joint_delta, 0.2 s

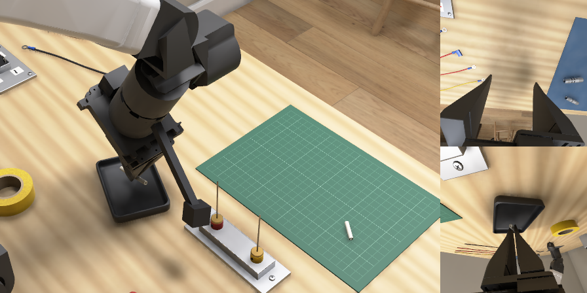R joints 5 1 125 54 58 -89, 311 -225 31, -5 52 -85, -100 -8 1, 4. L joints 1 29 73 83 90 0, 397 294 106, -7 -1 -100, 1 100 -1, 75. Camera 2 -760 664, 46 55 -69, 78 -63 1

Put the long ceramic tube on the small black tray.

R501494529466499503498
